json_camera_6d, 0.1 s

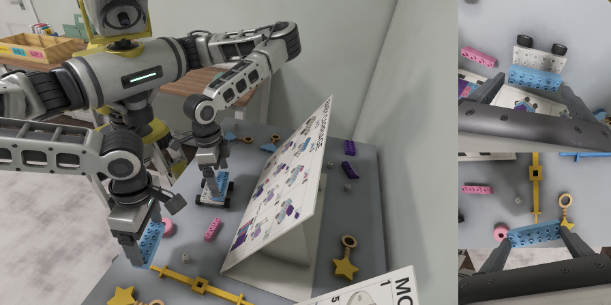R -162 169 541, 0 80 61, -15 60 -79, 89. L -25 68 737, 20 80 57, 16 -60 79, 104. Base. Camera 574, 0 -80 -61
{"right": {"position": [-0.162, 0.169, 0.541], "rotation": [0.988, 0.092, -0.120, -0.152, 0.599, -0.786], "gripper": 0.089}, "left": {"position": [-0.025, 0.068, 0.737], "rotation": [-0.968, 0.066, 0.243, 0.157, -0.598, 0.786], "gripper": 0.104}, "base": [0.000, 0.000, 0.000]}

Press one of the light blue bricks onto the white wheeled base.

{"right": {"position": [-0.162, 0.169, 0.541], "rotation": [0.989, 0.093, -0.117, -0.150, 0.600, -0.786], "gripper": 0.078}, "left": {"position": [-0.023, 0.068, 0.736], "rotation": [-0.986, -0.046, 0.161, 0.156, -0.598, 0.786], "gripper": 0.104}, "base": [0.000, 0.000, 0.000]}
